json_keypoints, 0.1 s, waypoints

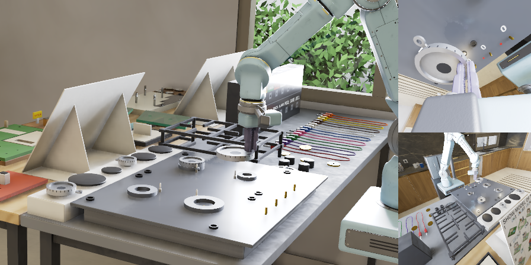R 430 202 172, 0 -1 -100, -61 -79 1, 4. Base. Camera -148 1700 585, 42 -88 -23, -90 -44 5
{"arm": {"points": [430.0, 203.8, 292.3, 437.0, 211.7, 172.1, 422.1, 192.2, 172.5]}, "base": [0.0, 0.0, 0.000]}

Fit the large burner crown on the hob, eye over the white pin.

{"arm": {"points": [441.5, 283.6, 264.9, 449.1, 288.6, 144.8, 433.2, 276.3, 145.0]}}
